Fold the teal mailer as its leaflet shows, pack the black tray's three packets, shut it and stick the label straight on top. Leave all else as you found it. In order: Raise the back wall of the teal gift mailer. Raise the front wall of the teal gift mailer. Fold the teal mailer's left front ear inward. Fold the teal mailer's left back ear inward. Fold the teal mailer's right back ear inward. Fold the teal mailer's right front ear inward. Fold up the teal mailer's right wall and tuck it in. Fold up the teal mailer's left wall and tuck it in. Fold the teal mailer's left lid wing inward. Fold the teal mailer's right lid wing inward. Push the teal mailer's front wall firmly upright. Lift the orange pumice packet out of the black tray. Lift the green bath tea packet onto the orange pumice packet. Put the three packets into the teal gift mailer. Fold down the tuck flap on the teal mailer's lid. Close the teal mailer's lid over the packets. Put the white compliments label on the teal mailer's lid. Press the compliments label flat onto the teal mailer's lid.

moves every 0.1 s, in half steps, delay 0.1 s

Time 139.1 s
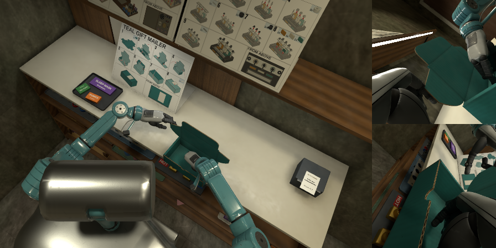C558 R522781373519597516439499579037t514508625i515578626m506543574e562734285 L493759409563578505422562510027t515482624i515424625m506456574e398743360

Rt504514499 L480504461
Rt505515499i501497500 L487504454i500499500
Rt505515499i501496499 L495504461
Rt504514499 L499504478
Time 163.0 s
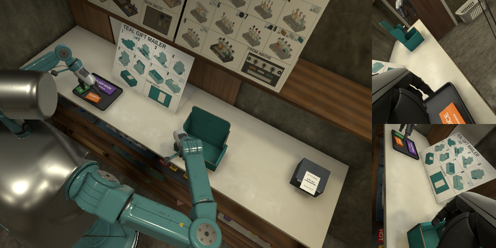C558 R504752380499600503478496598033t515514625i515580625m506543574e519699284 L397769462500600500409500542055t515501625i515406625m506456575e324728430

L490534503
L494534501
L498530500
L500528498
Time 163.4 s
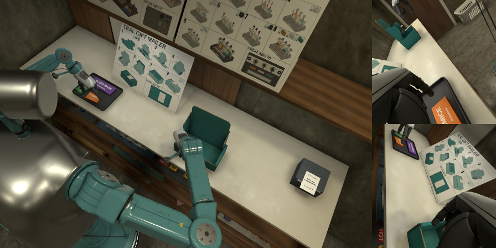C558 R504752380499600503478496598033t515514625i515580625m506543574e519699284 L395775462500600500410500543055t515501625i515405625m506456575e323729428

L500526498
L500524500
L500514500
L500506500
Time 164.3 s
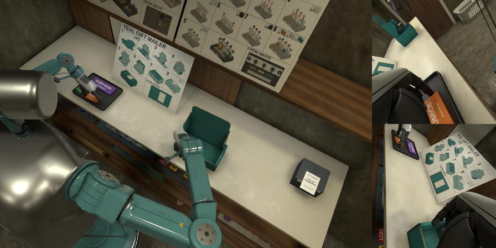C558 R504752380499600503478496598033t515514625i515580625m506543574e519699284 L395781462500600500410500543052t515499625i515407625m506456575e324731427

Lt500497500i500504500m500500499
Lt500494500i500506500m500500497
L500498500t501491500i501509500
L500492500t500490500m500500497
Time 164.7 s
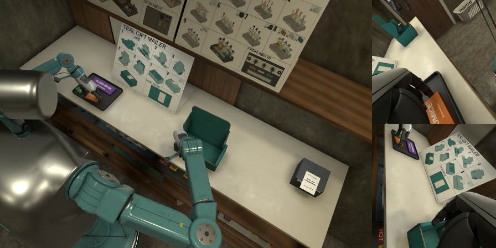C558 R504752380499600503478496598033t515514625i515580625m506543574e519699284 L395781462500600500410500543045t515494624i515413625m506456573e324731427

L500486500t500488500i501511500m500500497
L500472500m500500497
L500464500m500500497
L500474500m500500497
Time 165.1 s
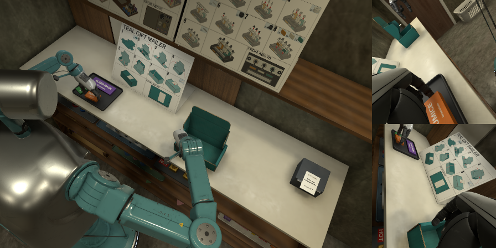C558 R504752380499600503478496598033t515514625i515580625m506543574e519699284 L395776462500600500410500543043t515493625i515413625m506456569e324730428

L500490498
Lm500500497
L500500500
Lt501489500m500500497
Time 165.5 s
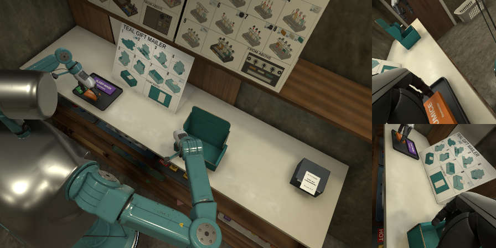C558 R504752380499600503478496598033t515514625i515580625m506543574e519699284 L395774462500600500410500543043t515493625i515413625m506456566e323729428

L509500523500504500500
L527500564500510500500
L536498583500514500500m500499499
L535496577500514500500
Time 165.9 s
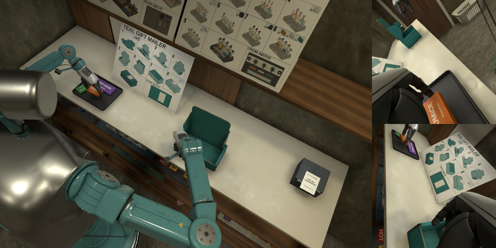C558 R504752380499600503478496598033t515514625i515580625m506543574e519699284 L399774470500600500412500547043t515493625i515413625m507456564e329728432

L524498555502510500500
L516502536502506500500
L509510523502504500500
L505520511
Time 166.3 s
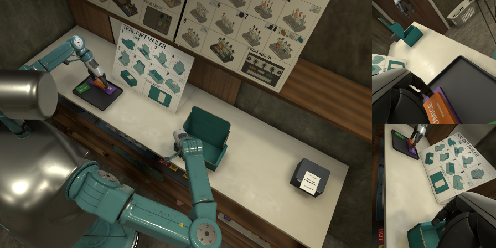C558 R504752380499600503478496598033t515514625i515580625m506543574e519699284 L403774481500600500415500553043t515493625i515413625m506455563e345722439

L502520504
L500512500
hold
hold
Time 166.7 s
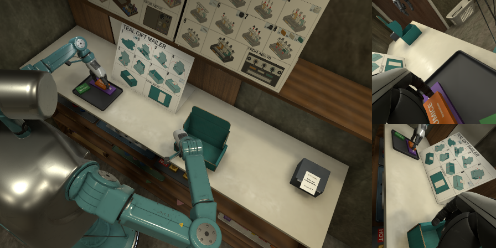C558 R504752380499600503478496598033t515514625i515580625m506543574e519699284 L404777482500600500416500554043t515493625i515413625m506455563e349722439

hold
Lt500495500i500506500
Lt500499500i500501500
Lt500501500i500499500
Lt500501500i500498500
Lt500502500i500498500
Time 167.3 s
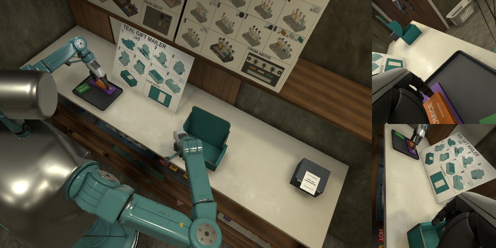C558 R504752380499600503478496598033t515514625i515580625m506543574e519699284 L404777482500600500416500554046t515494625i515412625m506455563e348722439

Lt500503500i500497500
Lt500505500i500496500m500501504
Lt500504500m500501507
Lm500502508
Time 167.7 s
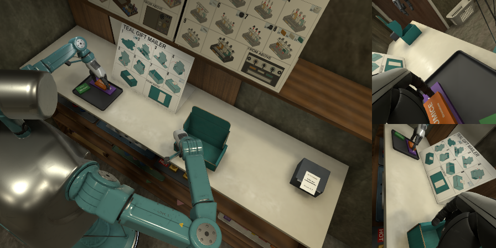C558 R504752380499600503478496598033t515514625i515580625m506543574e519699284 L404777482500600500416500554051t515498625i515408625m506456565e348722439

Lm500500506
L500498500m500500504
L500496500m500499503
L498488500
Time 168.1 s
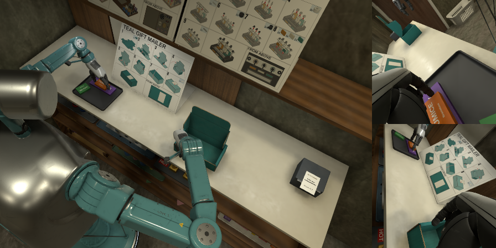C558 R504752380499600503478496598033t515514625i515580625m506543574e519699284 L404777482500600500416500554052t515499625i515407625m506457573e348722439

L498476500
L484472496500506500500
L463476492500512500500
L441484487500518500500
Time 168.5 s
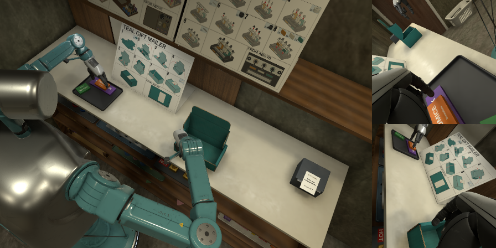C558 R504752380499600503478496598033t515514625i515580625m506543574e519699284 L401773481500600500417500556053t515499625i515407625m506456574e346721439

L427486485500522500500
L421488483498526500500
L420488482498526500500
L437490487498520500500
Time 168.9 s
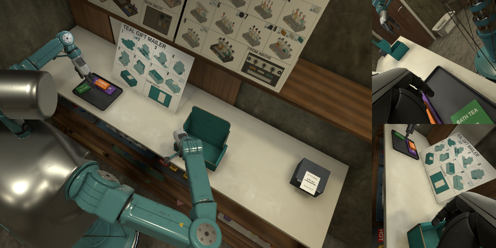C558 R504752380499600504478496598033t515514625i515580625m506543574e519699284 L386770478500600500427500569053t515499625i515407625m506456574e336721438

L468494494500510500500
hold
hold
hold
L500508498t500499500i500503500
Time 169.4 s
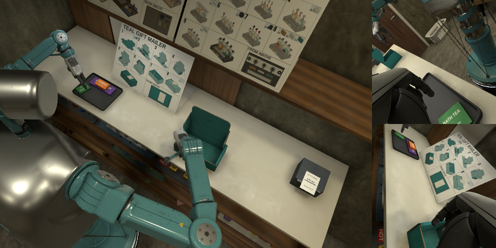C558 R504752380499600503478496598033t515514625i515580625m506543574e519699284 L380769477500600500432500573053t515499625i515407625m506456574e331720438

L500514496t500493500i500509500
L501518494t500490500i500513500
L502516496500502500500t500490500i500505500
L500516496t500497500i500505500
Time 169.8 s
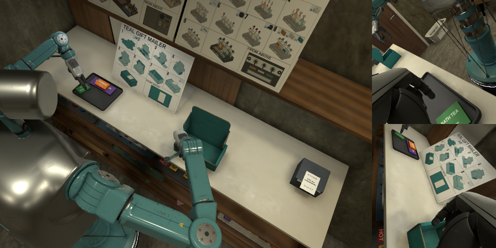C558 R504752380499600503478496598033t515514625i515580625m506543574e519699284 L380771476500600500432500573044t515494625i515415625m506456574e331721437

L500516498t500498500
L500516498t500498500
L500514500
L500514500t500500499i500502500
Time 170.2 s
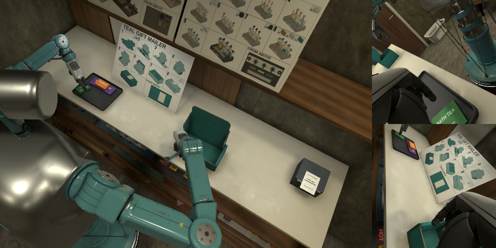C558 R504752380499600503478496598033t515514625i515580625m506543574e519699284 L380774476500600500433500574036t515489625i515419625m506456574e331722436

L500514500t500496500i500506500m500500499
L500514500t500501500i500501500m499500500
L502512500t500499500i500499500
L504508496i500497500m500500501
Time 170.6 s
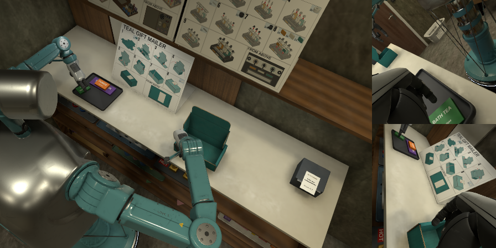C558 R504752380499600503478496598033t515514625i515580625m506543574e519699284 L380777476500600500433500574032t515487625i515423625m506456574e332723436

L507506493
L509506489
L509508489t500497500
L505516493t500495500
